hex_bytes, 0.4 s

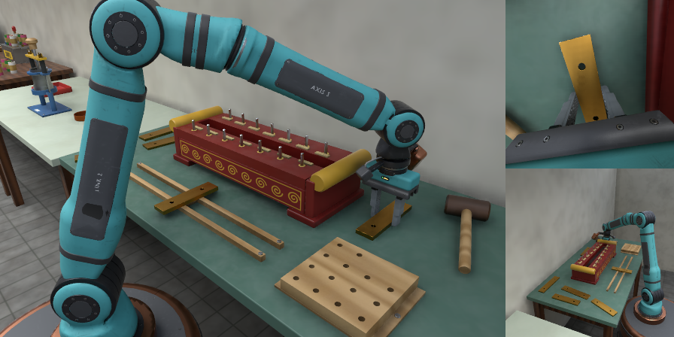R 291 507 779, 0 100 0, -69 0 72, 43. Camera 1280, -1 43 90, 100 3 0

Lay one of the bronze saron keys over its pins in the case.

7FD8134D47FE8077FFB3C
